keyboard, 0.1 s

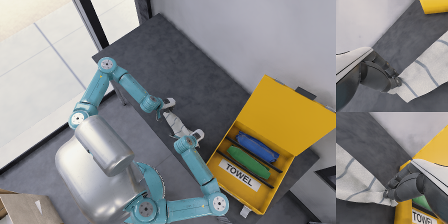R 96 1217 346, 0 100 0, 77 0 64, 0, tips 15 38 126, 21 52 126, 4 52 126. L -44 1218 525, 0 100 0, -81 0 -59, 0, tips 17 -36 125, 21 -51 126, 3 -48 126. Base. Camera 1339, -4 92 39, 100 4 0

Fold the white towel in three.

R> r5 L> r5
